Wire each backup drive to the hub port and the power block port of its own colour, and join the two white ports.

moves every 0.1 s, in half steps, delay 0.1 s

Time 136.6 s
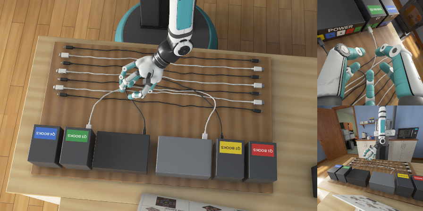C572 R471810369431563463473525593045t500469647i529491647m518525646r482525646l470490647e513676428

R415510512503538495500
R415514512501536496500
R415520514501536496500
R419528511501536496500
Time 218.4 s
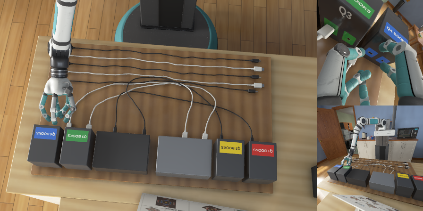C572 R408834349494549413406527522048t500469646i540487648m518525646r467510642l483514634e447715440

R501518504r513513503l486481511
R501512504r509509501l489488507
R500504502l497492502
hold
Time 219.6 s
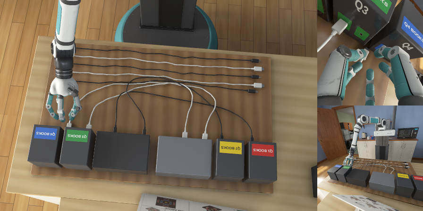C572 R414837352494564424407524527037t500474646i525492647m516522646r484521646l476492647e451709438

R507532496t500505498i492503496m495493497r505493497l509503496
R503528497t500500501i500500501m499499500r500500501l500500501
R502516498t500501500i498501499m499498499r502498499l502501499
R500508500t500504498i494502497m496495497r504495497l505502497
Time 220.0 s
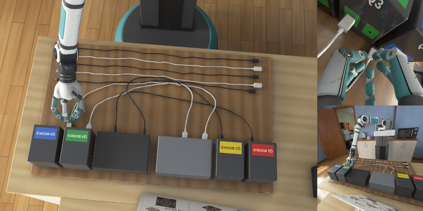C572 R416842352495569428407522528027t500478645i519494645m513517645r488517645l482494645e452712436

Rt500499501i502499501m501502502r499502501l497499501
hold
Rm503504503r497504503
Rt500502500i499500501m500499501r501499501l501500501
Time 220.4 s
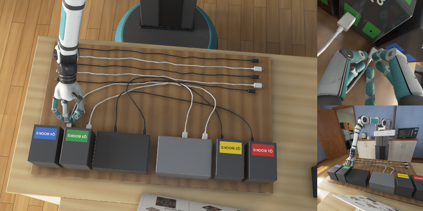C572 R416843352495569428407522528028t500477646i520494645m513518646r488517646l480493645e452713436

R501502504t500506500i496501501m497496500r502497501l503501501
R501504506r502496500l504501501
R501506506t500505500i495502500m497495500r503495500l504502500
R501508506t500505500i494502500m497495500r503495500l505502500
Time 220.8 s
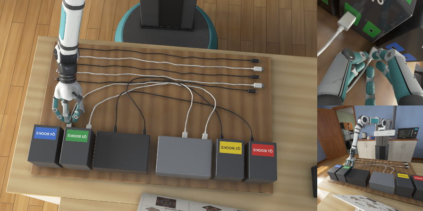C572 R416843352495569428407522528023t500481647i519494647m512516647r489516647l482493647e452712436

R501508506t500505500i494502499m497495500r503496500l505502500
R501508506t500505500i494502499m496495499r503496500l504502500
R501506506t500506499i494502499m496495499r502496500l504502500
R501506506t500506499i495502500m496495499r502496500l504503500
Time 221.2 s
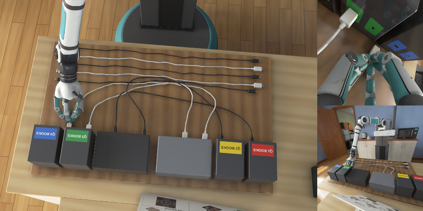C572 R416844353495569428407522528012t500486647i513496647m509512647r493511646l488495646e452713437

Rt500506499i495502500r502495500l504503500
Rt500507499i493502501m495494500r503493502l505503501
Rt500508499i491503501m494493501r503493501l507504502
Rt500509498i490503498m493492499r504492498l508504500
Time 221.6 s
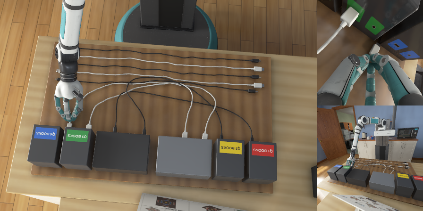C572 R416845354495569428407522528006t500489649i511497649m508510649r496508649l491495648e452713437

Rt500512497m492491496r501496498
Rm492490495r504493497l507504497
Rt500515492i484505492m488484491r509486493l515506493
Rt500520487i476508487m483478485r513480487l522508487
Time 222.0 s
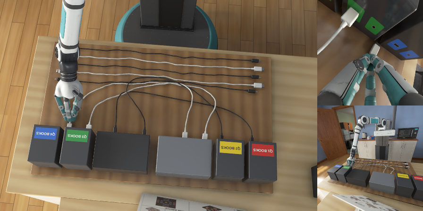C572 R416844354495569428407522528005t500489651i509497651m508510652r496507651l493497651e452713437

Rt500522486i473509484m481475482r516477484l526509484
Ri473509484
hold
hold
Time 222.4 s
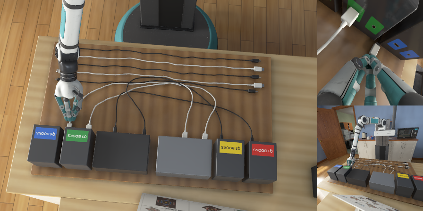C572 R416844354495569428407522528002t500490650i507497651m507508652r498506650l493496651e451713437

R500510498r514478485
R500512500
R500514500
R500516502
R502516508
R501516514
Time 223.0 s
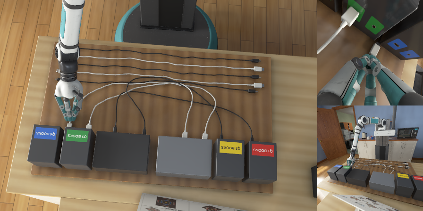C572 R416844354495569427407522528002t500489650i507497650m508508652r498505650l494496651e451713437

R503516526
R504516538
R505514544
R505514544
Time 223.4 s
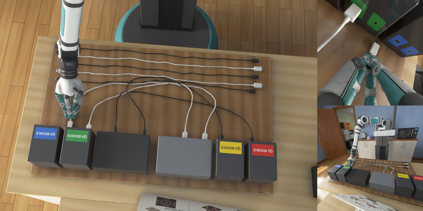C572 R416845357494568427407522528003t500489651i507497650m508508652r498506650l494496650e450712438

R506514540
R505514534
R505514525
R504514520
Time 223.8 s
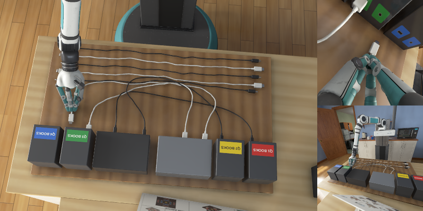C572 R416845364494568427407522528003t500489651i507497650m508508652r498506650l494496650e448710440

hold
hold
hold
hold
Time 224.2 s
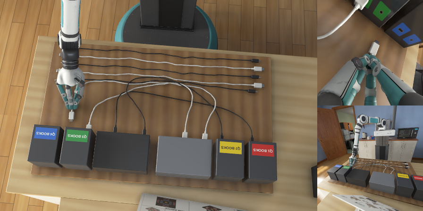C572 R416845366494568427407522528003t500489651i507497650m508508652r498506650l494496650e448709441

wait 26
R504512507m480476483l524510485
R504508507t500514491i484506491m486484489r508486491l515507491
R504506507t500495495i505499497m499502495r494505497l494500497
R503502505t500481496i522494496m510517495r484519497l477494496
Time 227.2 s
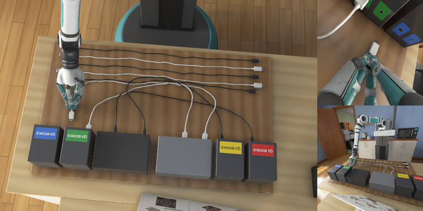C572 R416844366494568427407522528003t500489651i507497650m508508652r498506650l494496651e448709441

R503496503i524494497m512519496r483521497l471493497
R502490502t500484499i522494497m510516496r481524495l473493496
R502488502502498500500i512496500m506509499r484520497l477495498
R502486500502496500500r487516497l482497498
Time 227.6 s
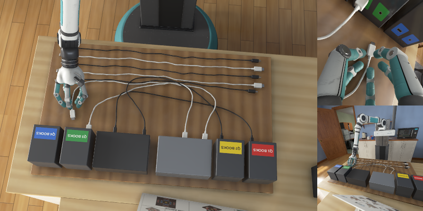C572 R417843366494569428407522528040t500470646i526492647m517523647r486521645l476491645e448707441

R502482500502496500500i502499500r491511500l487498500
R502480498502496500500r495506501l496499502
R501478496502496500500r504495504l506501503
R502482498502496500500r507491504l509502503
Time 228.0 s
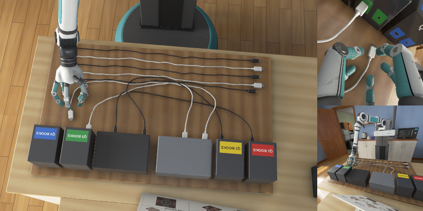C572 R417839366497570429406522526058t500467646i531490647m519526647r473536643l459488644e449703442

Rl509502501
hold
R500502502r502497500
hold
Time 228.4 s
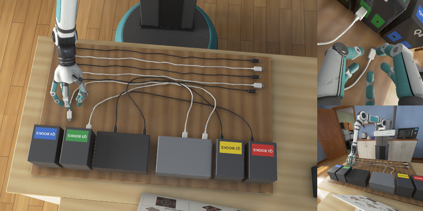C572 R417836366498571429406522525051t500467646i531490647m519526647r480528647l468489646e449701442

R500500498
R495500485498496500500
R490500472496492501500
R486502464496490501500
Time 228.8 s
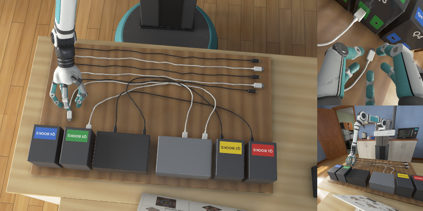C572 R416836363499570429405522523050t500467646i531490646m519526647r481527647l468490646e449702442

R489508466498490500500
R493520475498492500500
R497530484
R500530492
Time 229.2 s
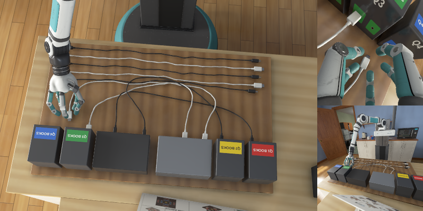C572 R414839357504569428404522516050t500467646i531490647m519526647r481527647l469490646e448708441

R501522496
R500512500
Rl498501501
Rr497502501
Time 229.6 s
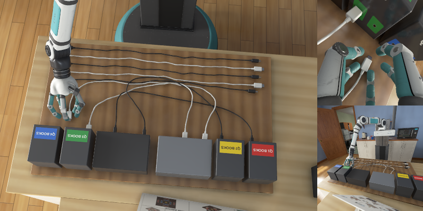C572 R414842356504569428404522516048t500467646i531490646m519526647r483525646l471489645e448713440

Rr496502501l496501502
Rt500501500i499501500m499498500r498500501l498502502
R500510500t500504500i495502500m497496500r500497501l501503501
R500514500t500508500i492503500m495493500r503494501l505503501
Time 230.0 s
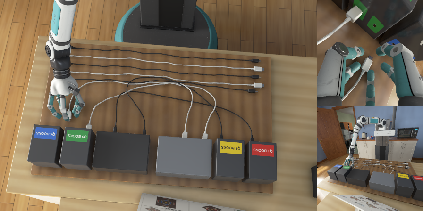C572 R414842356504569428404522516047t500467646i531490646m519526647r484525646l473489646e448713440

R500516500t500510500i490503500m494491500r504492501l506504501
R500514500t500511500i489503500m494491500r503492501l507505501
R502514500t500504500i495501500m496495500r496501501l496502501
Rt500504500i495502499m497496499
